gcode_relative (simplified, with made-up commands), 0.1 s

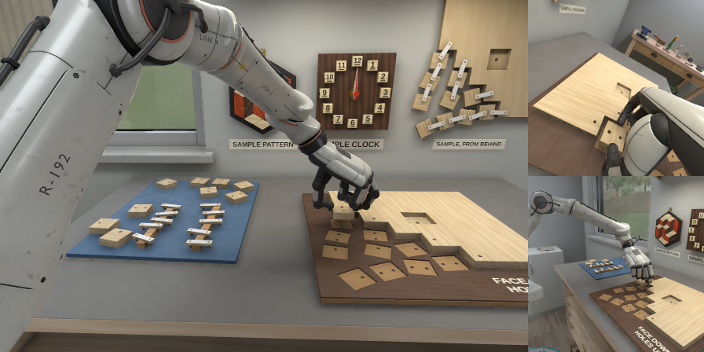R 494 -586 49, 13 -5 -99, -41 -91 0, 25, tips 24 35 155, 23 99 157, 9 64 89, -15 61 79, -31 59 72. Base. Camera -145 -185 389, 90 -28 -32, -30 -95 -1

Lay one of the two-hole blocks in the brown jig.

G91 G1 X-0.1 Y0.6 Z-4.5 A-0.7 B-0.3 C0.0 S9.6
